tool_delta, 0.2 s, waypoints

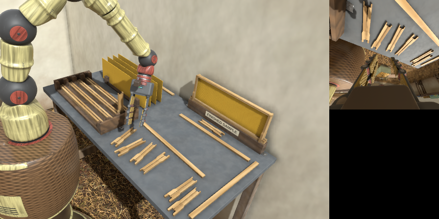R -66 739 945, -13 86 -50, 97 0 -25, 43. Base. Camera 895, 5 58 82, 100 -8 0

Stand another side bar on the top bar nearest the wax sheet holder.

R470541530509524520500 B500500500
